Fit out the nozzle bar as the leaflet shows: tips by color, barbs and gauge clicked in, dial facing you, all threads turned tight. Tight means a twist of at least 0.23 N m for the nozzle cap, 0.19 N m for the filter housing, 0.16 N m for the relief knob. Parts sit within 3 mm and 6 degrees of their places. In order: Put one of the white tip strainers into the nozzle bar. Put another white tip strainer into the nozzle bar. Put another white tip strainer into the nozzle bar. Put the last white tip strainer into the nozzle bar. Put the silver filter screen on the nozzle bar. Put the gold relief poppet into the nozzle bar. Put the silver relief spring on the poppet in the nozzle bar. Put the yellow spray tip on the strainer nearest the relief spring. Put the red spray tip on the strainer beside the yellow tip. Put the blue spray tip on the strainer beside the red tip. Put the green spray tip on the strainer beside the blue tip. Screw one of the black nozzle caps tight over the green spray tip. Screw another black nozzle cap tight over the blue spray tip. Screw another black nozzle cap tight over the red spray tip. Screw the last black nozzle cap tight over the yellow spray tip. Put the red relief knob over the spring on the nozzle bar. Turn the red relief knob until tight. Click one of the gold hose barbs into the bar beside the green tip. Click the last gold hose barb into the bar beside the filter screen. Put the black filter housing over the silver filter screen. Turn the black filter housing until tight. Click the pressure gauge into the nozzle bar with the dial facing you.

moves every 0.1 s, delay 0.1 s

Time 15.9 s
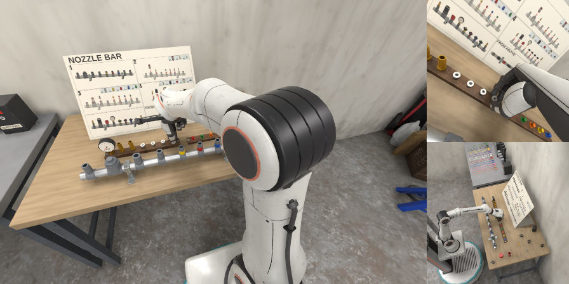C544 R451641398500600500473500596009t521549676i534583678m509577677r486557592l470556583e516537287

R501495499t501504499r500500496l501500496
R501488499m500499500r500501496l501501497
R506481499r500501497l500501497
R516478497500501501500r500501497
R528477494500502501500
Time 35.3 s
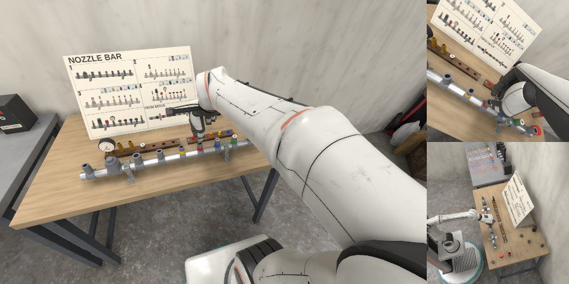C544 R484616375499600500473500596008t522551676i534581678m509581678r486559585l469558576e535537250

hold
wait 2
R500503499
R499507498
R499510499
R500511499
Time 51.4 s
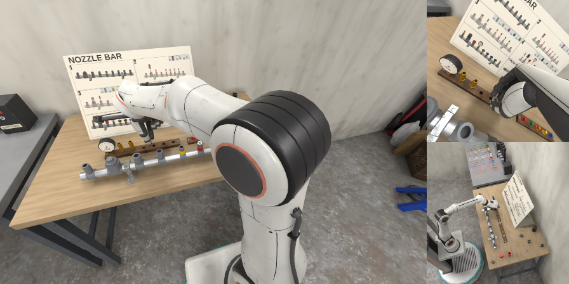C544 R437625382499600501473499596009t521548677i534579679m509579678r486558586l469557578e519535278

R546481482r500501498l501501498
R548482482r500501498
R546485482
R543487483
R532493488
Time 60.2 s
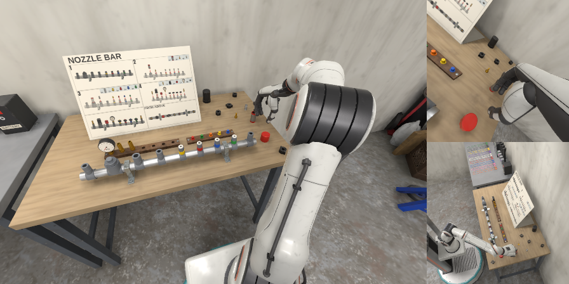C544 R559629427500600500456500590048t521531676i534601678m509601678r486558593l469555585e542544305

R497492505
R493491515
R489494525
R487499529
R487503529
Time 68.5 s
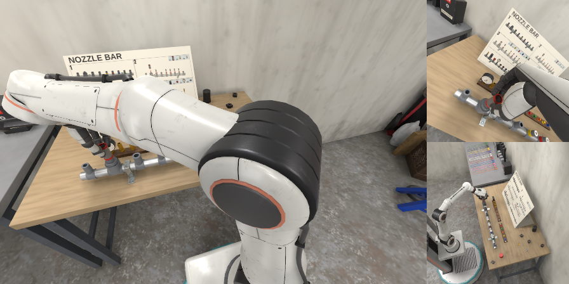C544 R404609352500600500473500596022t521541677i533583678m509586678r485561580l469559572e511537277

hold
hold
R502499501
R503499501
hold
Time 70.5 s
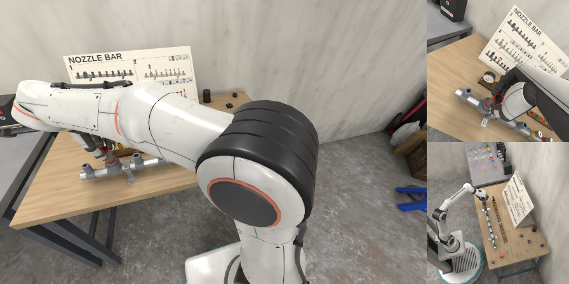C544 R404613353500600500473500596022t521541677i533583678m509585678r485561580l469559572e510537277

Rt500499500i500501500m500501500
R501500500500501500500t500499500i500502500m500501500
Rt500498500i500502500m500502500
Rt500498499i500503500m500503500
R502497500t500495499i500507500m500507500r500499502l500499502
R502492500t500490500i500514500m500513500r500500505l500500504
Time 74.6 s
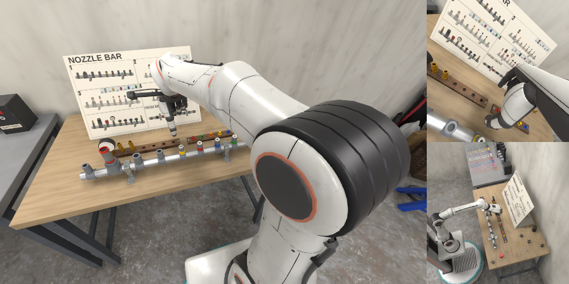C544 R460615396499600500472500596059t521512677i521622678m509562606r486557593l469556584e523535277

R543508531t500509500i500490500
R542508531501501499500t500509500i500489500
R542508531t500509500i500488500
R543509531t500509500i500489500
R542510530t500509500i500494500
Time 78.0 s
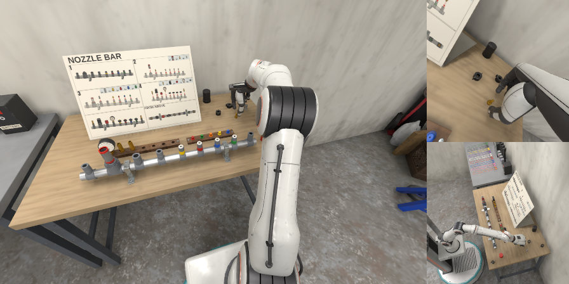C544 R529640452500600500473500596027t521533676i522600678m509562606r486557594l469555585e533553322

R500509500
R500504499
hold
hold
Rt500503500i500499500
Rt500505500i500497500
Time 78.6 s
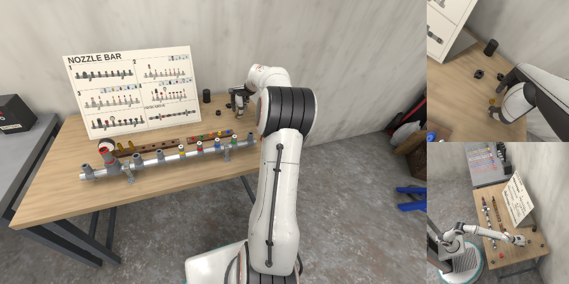C544 R529642452500600500473500596027t521533676i522600678m509562606r486557594l469555585e534553322

hold
Rt500504500i500497500
Rt500503500i499497500
Rt500503500i499497500
Rt500503500i500496500
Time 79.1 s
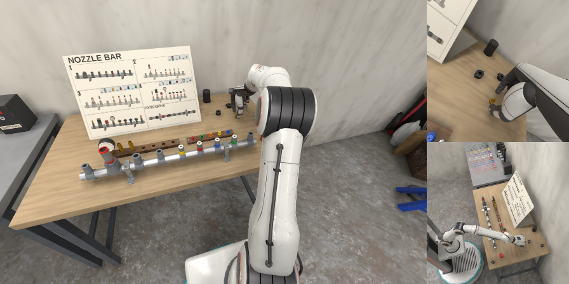C544 R529642452500600500473500596018t522539676i521596678m509562606r486557594l469555585e534553322

Rt500503500i500496500
Rt500503500i500496500
Rt500503500i500496500
Rt499503500i500496500
Rt499503500i500496500
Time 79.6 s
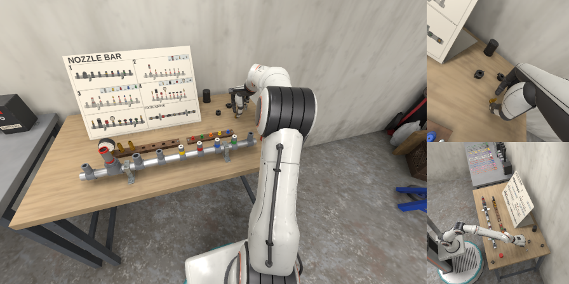C544 R529642452500600500473500596011t522544676i522591678m509562606r486557594l469555585e534553322

Rt500503500i500496500
Rt500504500i500495500
Ri500495500
Rt500504500i501495500
Rt500504500i501495500
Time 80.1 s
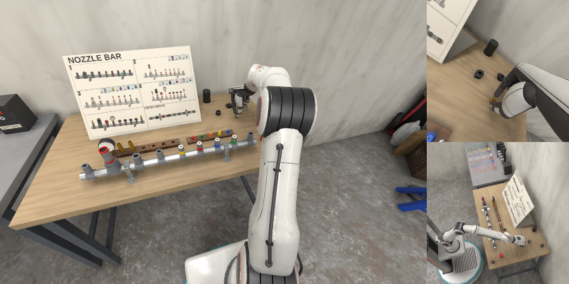C544 R529642452500600500473500596002t521549676i522583678m509562606r486557594l469555585e534553322

Rt500504500i501495500
Rt500504500i500495500
Rt500501500i500495500
Rt500502499i500497499m500500499r500500499l501500499
Rt500507498i501494497m500500496r500500496l501501497
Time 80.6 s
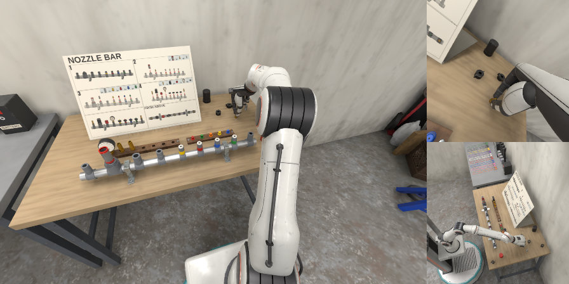C544 R529642452500600500473500596000t521552677i523578679m509562605r486557594l470555584e534553322

Rt501508497i501494497m500499495l501501496
Rt501509498i501493498m500500495r500500496l501501496
Rt501507498m500500495r500500496l501501496
Rm500500496r500500496
R500498499m500500496r500501496l500501497
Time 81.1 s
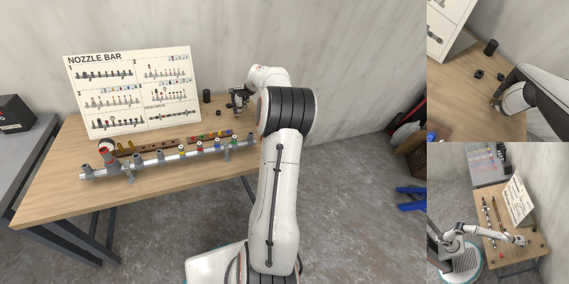C544 R529642452500600500473500596000t521553676i523578678m509562597r486557587l470557578e534553322

R498494498m500500496r500501496l500501497
R494488494m500500496r500501496l500501497
R483485484m500500496r500501496l500501497
R473484475
R465485469m500501497r499502498l500501498
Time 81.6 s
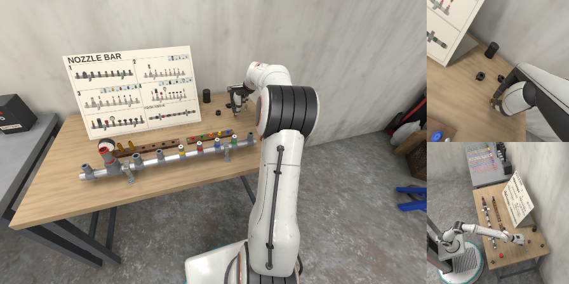C544 R524637448500600501473499596000t521553676i523578678m509562592r486558582l469559574e531548315

R462486466
R462488465m500502498r499502499
R462488465
R462488465
R461488465
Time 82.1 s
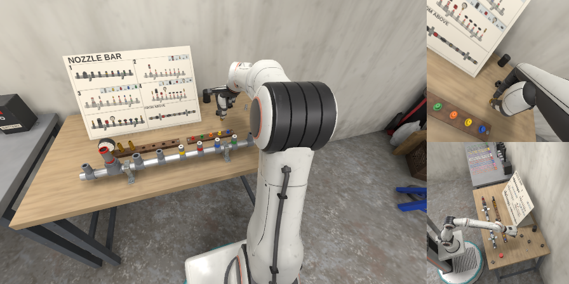C544 R504631430500600501473499596000t521553676i523578678m509564589r485560580l469560572e525540297

R461489465
R461490464
R461490464
R461490465
R462490466
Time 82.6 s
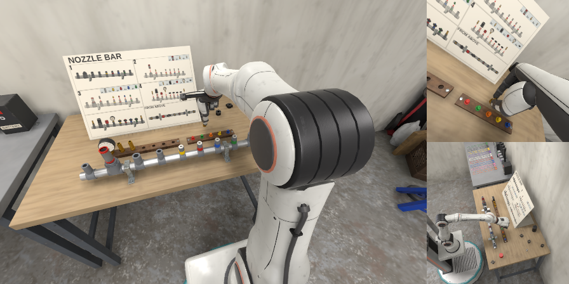C544 R483625410500600501473499596000t521553676i523578678m509564589r485560580l469560572e524536282

R462491465
R462491465
R461491465
R461491464
R462491465
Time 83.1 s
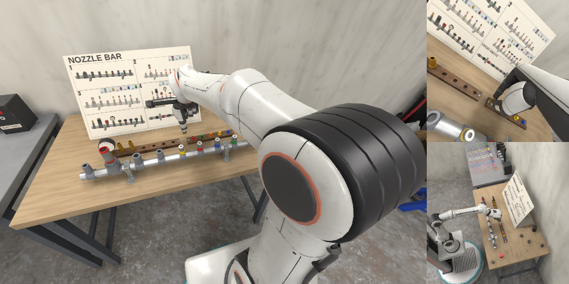C544 R460620389501600501473499596000t521553676i523578678m509564589r485560580l469560572e525535272

R462492465
R462492466
R461493465
R461493465
R462494465
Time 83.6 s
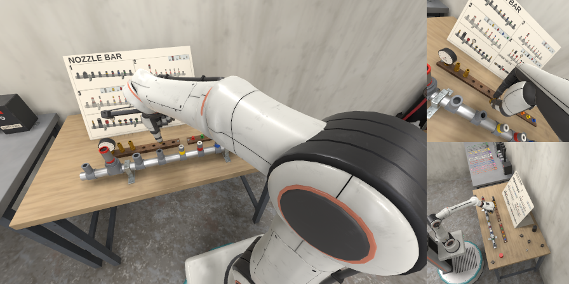C544 R438616370501600501473499596000t521553676i523578678m509564589r485560580l469560572e526535270

R466495469
R474498476
R483500484
R493501493
hold
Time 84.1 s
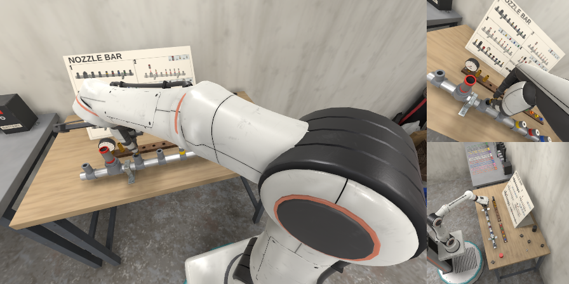C544 R426616359501600501473499596000t521553676i523578678m509564589r485560580l469560572e524535271

hold
R501499500
hold
hold
R502499500
R502500501
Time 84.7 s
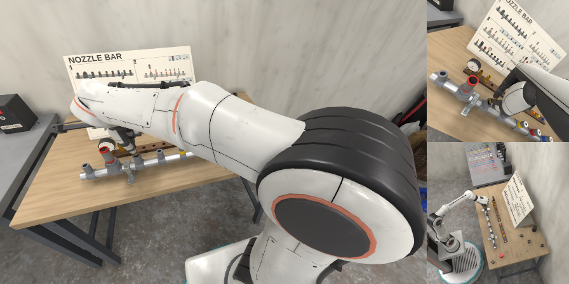C544 R426616359500600500473500596000t521553676i523578678m509564589r485560580l469560572e524535271

hold
R502499500
hold
hold
hold
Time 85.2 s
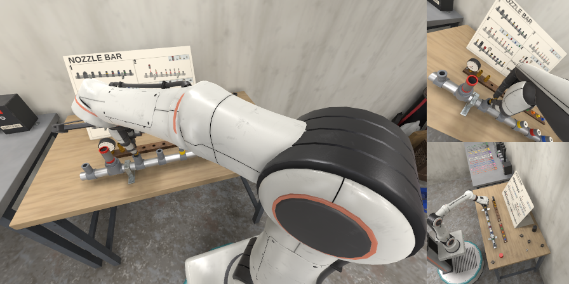C544 R426616359500600500473500596000t521553676i523578678m509564589r485560580l469560572e524535271

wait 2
R500504500
R499509500
R500512499
R501510499
R501506500
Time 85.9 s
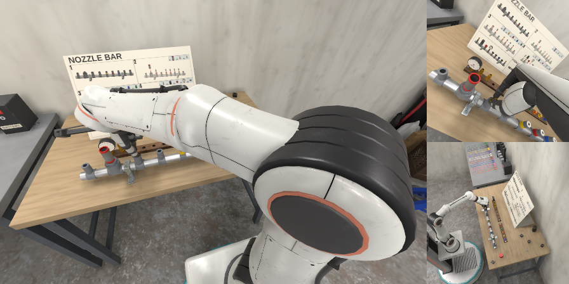C544 R426620359500600500473500596000t521553676i523578678m509564589r485560580l469560572e523535272

hold
hold
Rt502507498r500501499
Rt502505499i501495498
Rt500502499i500498499r500500499
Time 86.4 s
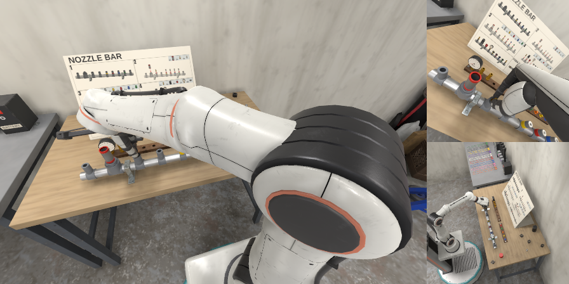C544 R426621359500600500473500596000t521553676i523578678m509564589r486561580l469560572e523535272

Rt499500500i500501500r500499500
Rt500499500i500501500
R501499500500501500500t500498500i500502500
Rt500497500i499503500
R501498499t500494500i499507500m500499502r500500502l500499502
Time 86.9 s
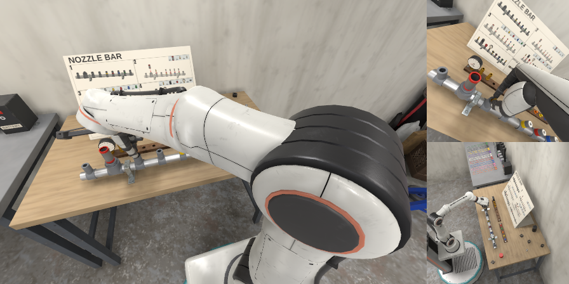C544 R426621359500600500474500596001t521550676i523580678m509564589r486560580l469560572e523535272

R502493500t500489500i498512500m500501505r500499505
R504488502t501486500i499515500m500499507l501497507
R513489511t500487500i499514500m499498511r500498509l502496506
R524493521t500493500l501498507
R533498530m500500503r500499507l501500505
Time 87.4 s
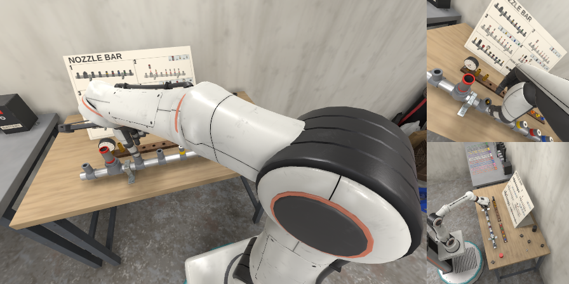C544 R433617366500600500474500596026t521533677i521599678m509562602r486557590l469555581e524535271

R540500536m500500503r500500503l501500503
R542501537r500500502l501500502
R541502536
R540503536m500500502l500500501
R541504536
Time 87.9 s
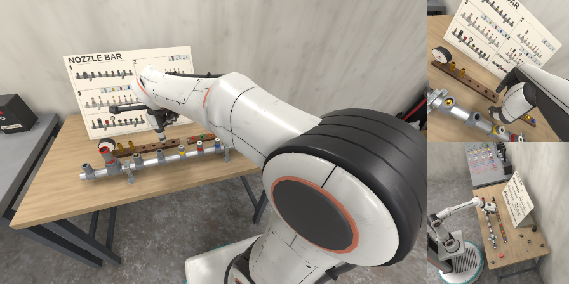C544 R452618384500600499473501596027t521533677i521600678m509562604r486557593l470555584e525535272

R542504537
R540504536
R541504537
R541505536
R540505536
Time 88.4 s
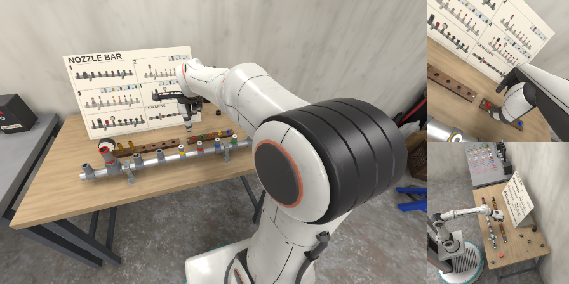C544 R476621406500600499473501596027t521533677i521600678m509562605r486557593l470555584e523535280

R541505536
R541505536
R540505535
R540505535
R540506535
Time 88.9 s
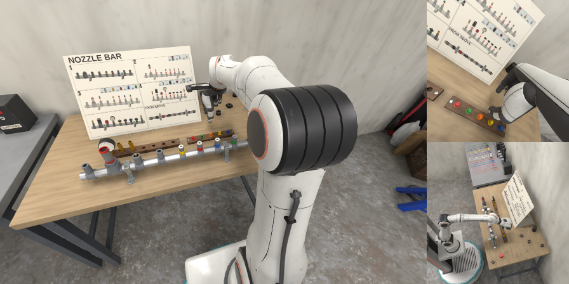C544 R495624424500600499473501596027t521533677i521600678m509562605r486557593l470555584e524539294

R540506536
R540506536501500500500
R539506535
R539506534
R539506535
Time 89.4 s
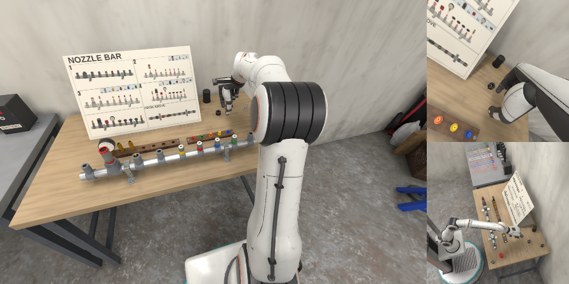C544 R517628444500600499473501596027t521533677i521600678m509562605r486557593l470555584e529547313

R539506535
R539507535
R539508535
R537508534
R535508532
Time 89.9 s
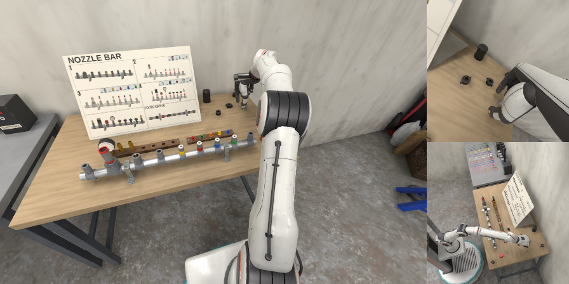C544 R538632464500600499473501596027t521533677i521600678m509562605r486557593l470555584e538563332

R527507524
R516506515
R507502507
hold
R499498499
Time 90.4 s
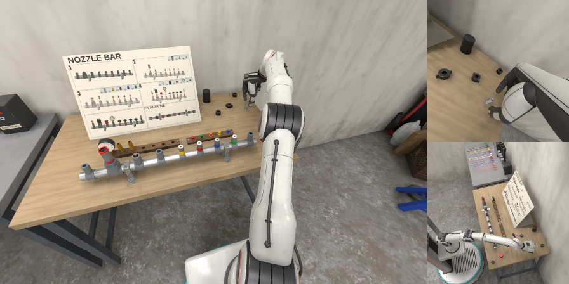C544 R547635472500600500473500596027t521533677i521600678m509562605r486557593l470555584e542574340

hold
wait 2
R499499499
R498498498
hold
hold
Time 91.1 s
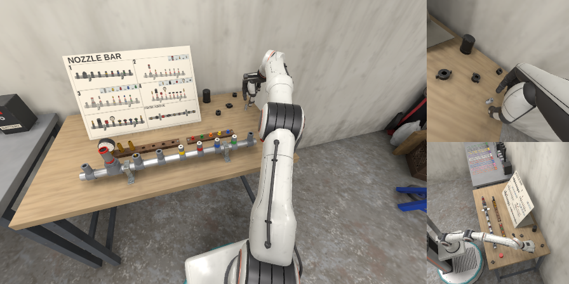C544 R546635472500600500473500596027t521533677i521600678m509562605r486557593l470555584e542573340

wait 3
R500499499
hold
hold
R499505501
R498511503
R498515502
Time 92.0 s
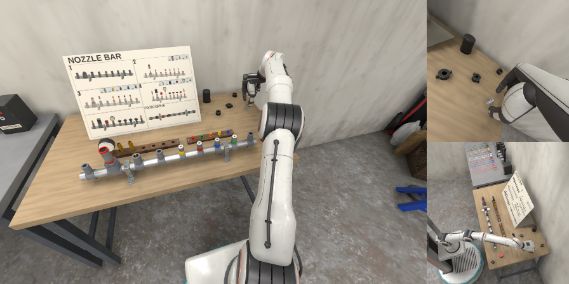C544 R546637473500600500473500596027t521533677i521600678m509562605r486557593l470555584e542574340

R499513500
R499508498
hold
R500498499
hold
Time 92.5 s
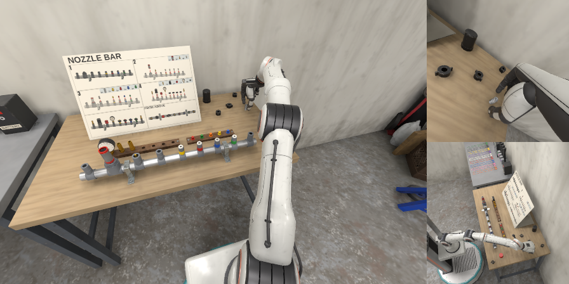C544 R546641473500600500473500596027t521533677i521600678m509562605r486557593l470555584e541574341

Rt500503500i500496500
Rt500508500i500491500
Rt500512500i500487500
Rt500511500i501487500
Rt500511500i501488500
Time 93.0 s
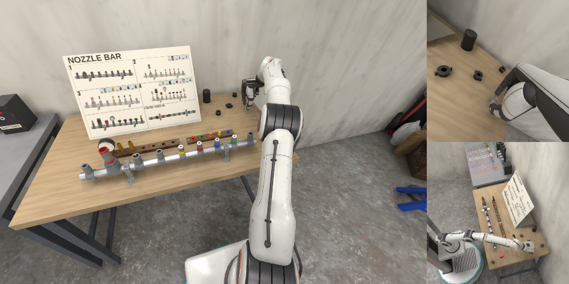C544 R546641473500600500473500596009t521544677i522588679m509562605r486557593l470555584e541574341

Rt500508500i501494500
Rt500503500i500496500
Ri501495498
Rt501504498i502491497m500500497r500500497l501501497
Rt501507497m500499495r500500496l501501496
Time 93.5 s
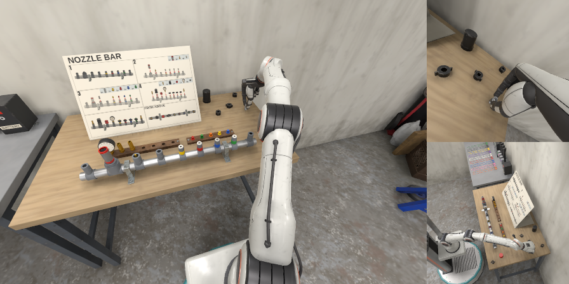C544 R546641473500600500473500596002t521548677i523580678m509562605r486557593l470556584e541574341

R499498498t501509497i501493498r500500496
R498494497m500500495r500500496l501501496
R494488494m500500495r500500496
R483486484i501492498r500501496l500501497
R472485473m500500496r500501496l500501497
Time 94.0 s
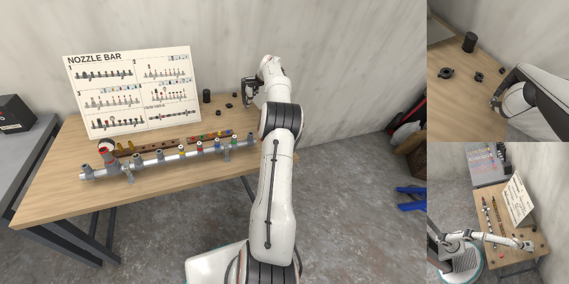C544 R542638470500600500473500596001t522549676i523581678m509561597r486558586l470557578e540569337

R465485466m500500496r500501496l500501497
R462486464
R461488463m500500496r499501497l500501497
R461488463
R461489463m500501497r499502498l500501498
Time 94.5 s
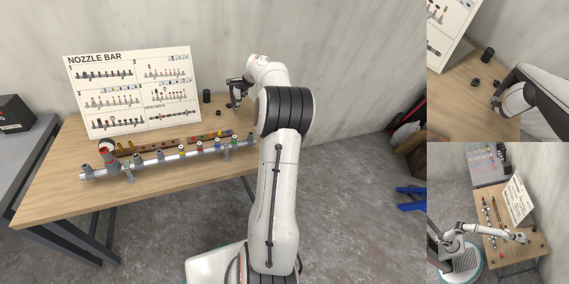C544 R520631449500600501473499596001t522549676i523580678m509562591r486559581l469559573e531550318

R461489463
R461489463m500502498r500502499
R462490464
R462490464
R461490463
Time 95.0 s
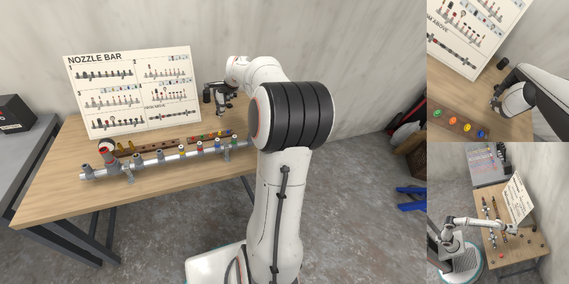C544 R502626431500600501473499596002t522549676i523580678m509564589r486561580l469560572e525540299

R461490463
R462491464
R461491464
R462491464
R462491463
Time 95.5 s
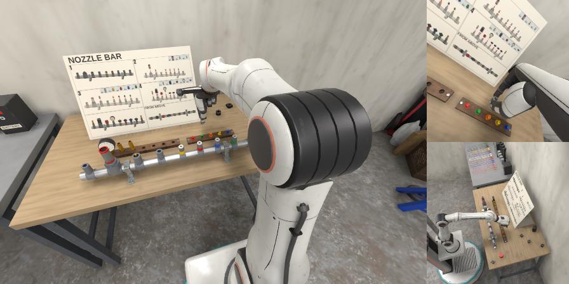C544 R481622411500600501473499596002t522549676i523580678m509564589r486561580l469560572e523536283

R461491463
R461491463
R462492464
R462492464
R462492463
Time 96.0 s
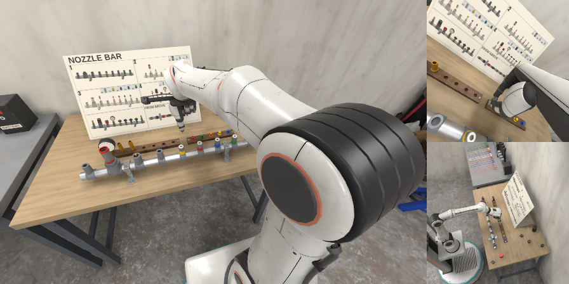C544 R460618391501600501474499596002t522549676i523580678m509564589r486561580l469560572e525535273

R461492463499499501500
R462493464
R461493463
R462494464
R463494465
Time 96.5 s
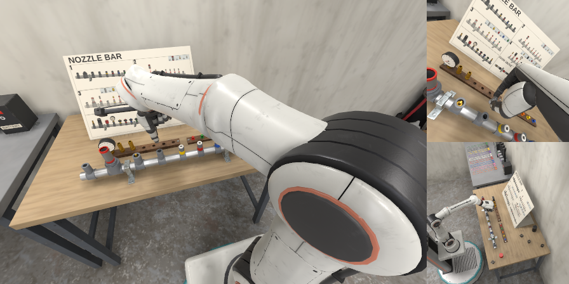C544 R436614369500600501473499596002t522549676i523580678m509564589r486561580l469560572e526535270

R465496466
R474498475
R483501484
R493500493
hold
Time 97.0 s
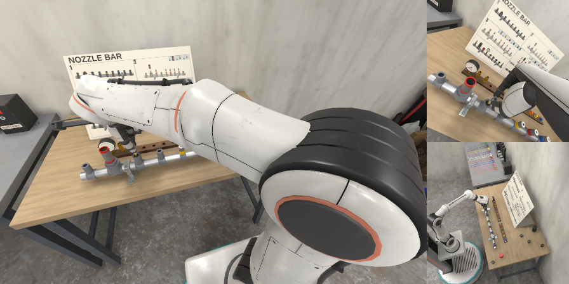C544 R426614359500600501473499596002t522549676i523580678m509564589r486561580l469560572e524535271

R501499500
hold
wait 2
R502499500
R503499501
hold
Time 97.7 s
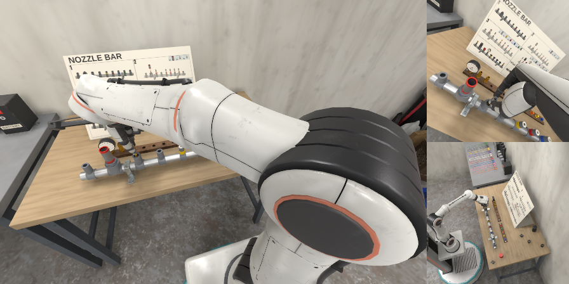C544 R426614359500600500473500596002t522549676i523580678m509564589r486561580l469560572e524535271

hold
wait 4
R501503500
R501507500
R501510499
R501510499
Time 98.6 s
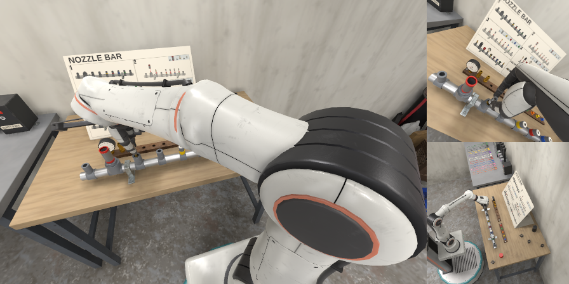C544 R426616359500600500473500596002t522549676i523580678m509564589r486561580l469560572e524535271

R501510500
R501508500
R501505500
hold
hold
